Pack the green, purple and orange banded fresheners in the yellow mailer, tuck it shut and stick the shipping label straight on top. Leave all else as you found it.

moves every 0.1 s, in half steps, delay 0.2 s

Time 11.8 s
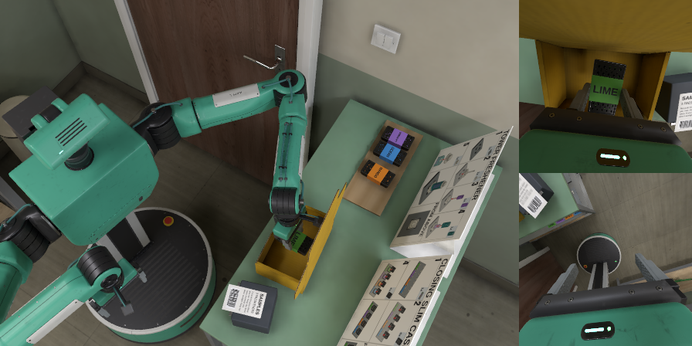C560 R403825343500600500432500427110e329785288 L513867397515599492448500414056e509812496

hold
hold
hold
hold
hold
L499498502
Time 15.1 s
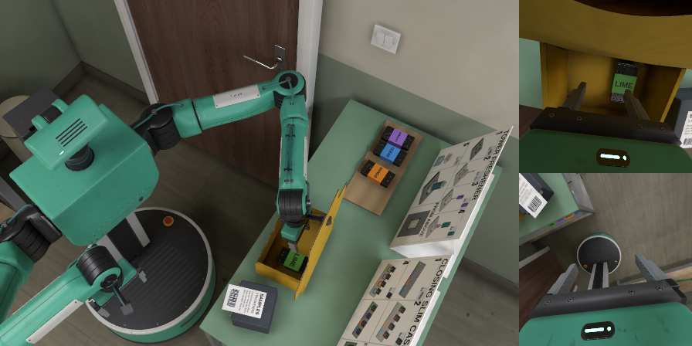C560 R403825343500600500432500427110e329785289 L519870403515599492456500410072e508815500

L540426582
L545440582500502500500
L551456582500504500503
L562484581
L572510579501502498500e477512541
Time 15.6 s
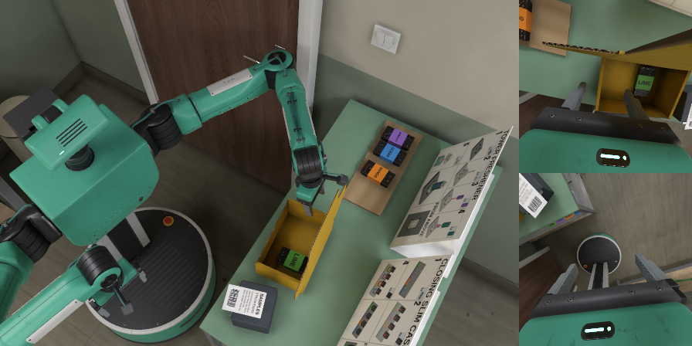C560 R403825343500600500432500427110e329785289 L530852424515598492454499411072e501814518

L578524581e478512537
L579526582e481512531
L578528581501502498500
L578528578
L576526580501502498500
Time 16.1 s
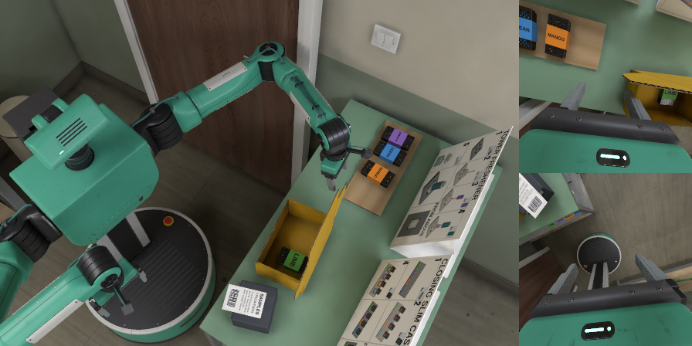C560 R403825343500600500432500427110e329785289 L548854445515599492453499412075e494817529

L578526581
L578526581500502497500
L578526578500502497503
L579526580
L578524578501502498500
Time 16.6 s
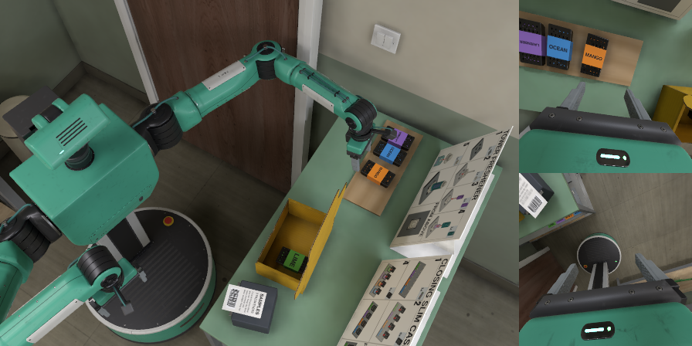C560 R403825343500600500432500427110e329785289 L569862466514599491451500413075e492820532

Re504502501 L578524578e518494473
L578526578501502498500e526492461
L579524580e529496451
L576526577501502496500e536500441
L562520562
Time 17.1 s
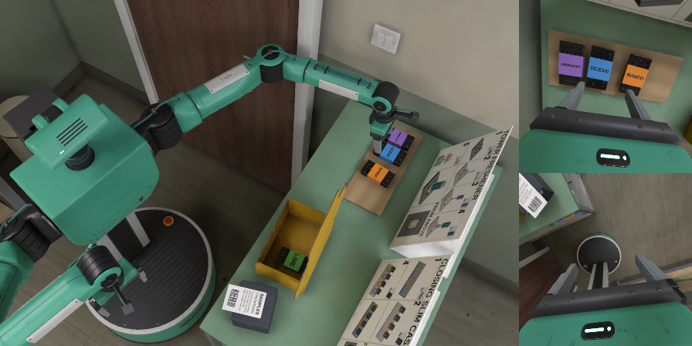C560 R403825344500600500432500427110e329785289 L590869488514599491449499414078e496819527

L546510545
L523502523501500498500
hold
hold
hold
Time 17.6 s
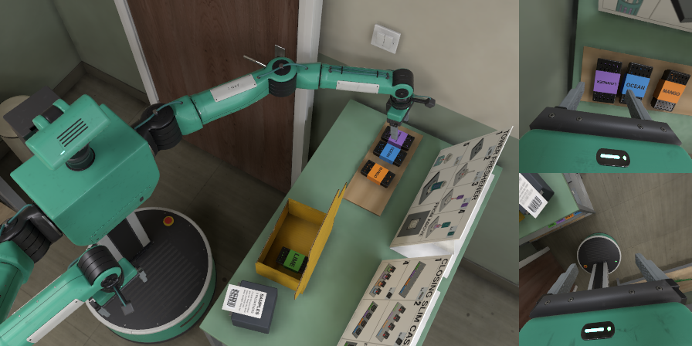C560 R403825343500600500432500427110e329786289 L604874502515598490448499415078e503820515

hold
hold
hold
L495496496
hold
hold
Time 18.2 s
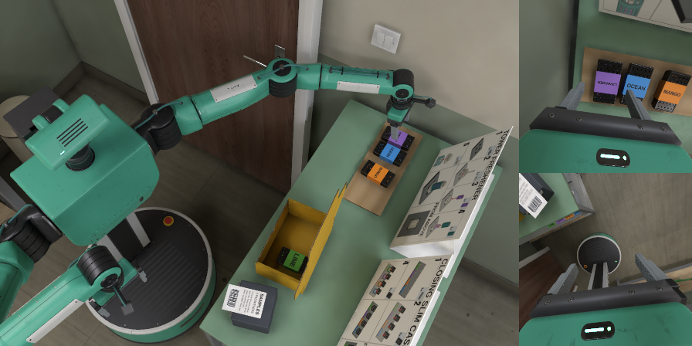C560 R403825343500600500432500427110e329786289 L604874502515598491448500415078e503820514

hold
L497518495500498500460
L498538490500496500460
L498544490500496500460
L497532495500498500475
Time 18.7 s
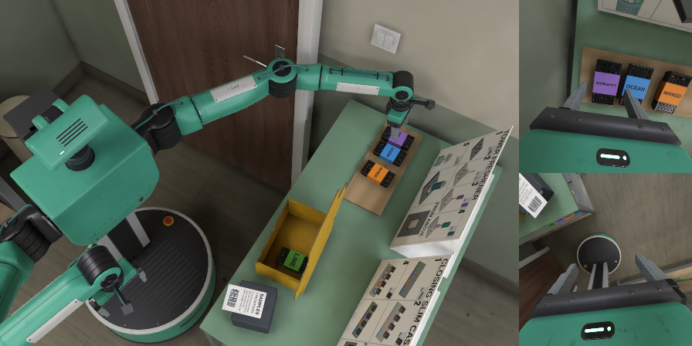C560 R403825343500600500432500427110e329786289 L604877501515598491449500414059e503820514

L496516499
hold
hold
hold
hold
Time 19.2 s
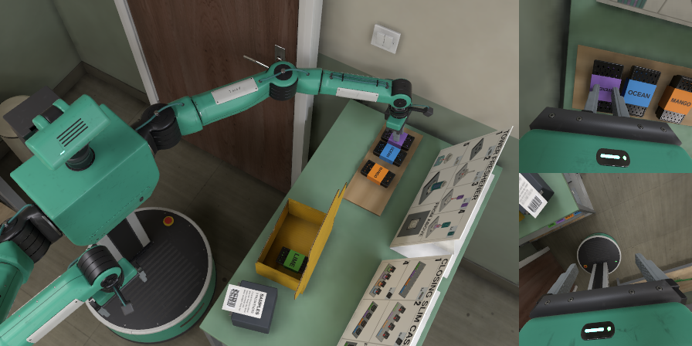C560 R403825344500600500432500427110e329786289 L604883500515598491450500413024e503823514

hold
L497498500
L497500500
L497500497
L497500497
L497500500
L497500500
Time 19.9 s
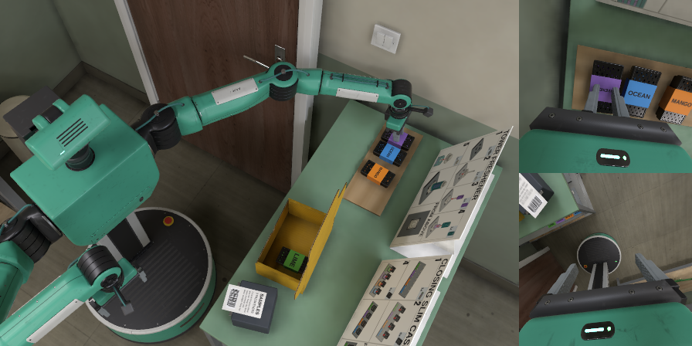C560 R403825343500600500432500427110e329786289 L604884500515599491450500413024e503823514

L499500502
L499500504
L502502507
L502500510
L502500510
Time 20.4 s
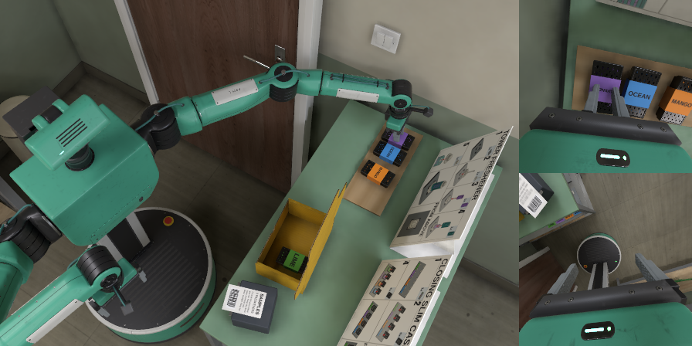C560 R403825343500600500432500427110e329786289 L605884500515598491450500413024e504824513

L502502510
L501502508
L499500507
L499500504
hold
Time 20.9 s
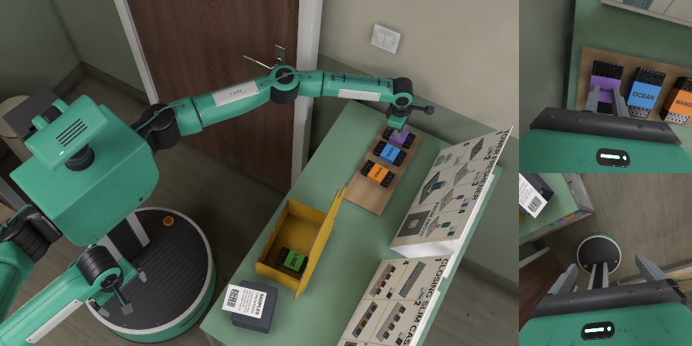C560 R403825343500600500432500427110e329786289 L606884502515598491450500413024e504824511

hold
L496488502500500500540
L493474505500500500540
L490464505501500498540
L489464504
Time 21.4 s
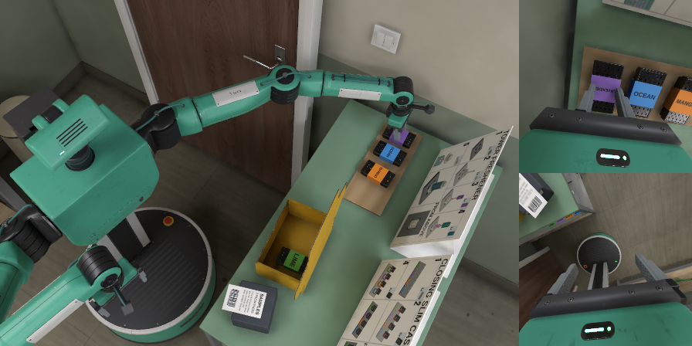C560 R403825343500600500432500427110e329786289 L606883503515599491450500413049e504824511

L492474503
hold
hold
hold
hold
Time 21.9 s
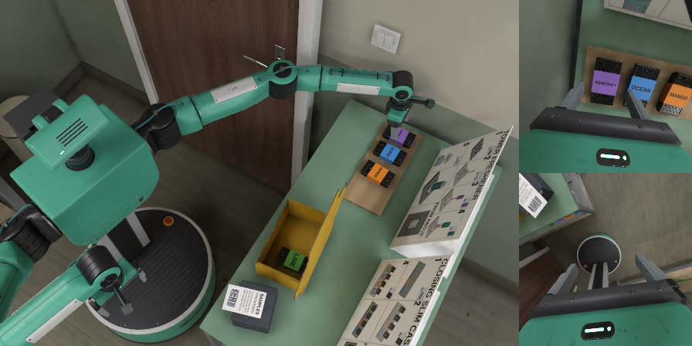C560 R403825343500600500432500427110e329786289 L605877504515598492450501413078e503822514

L494496500
hold
hold
hold
L498512499500500500493
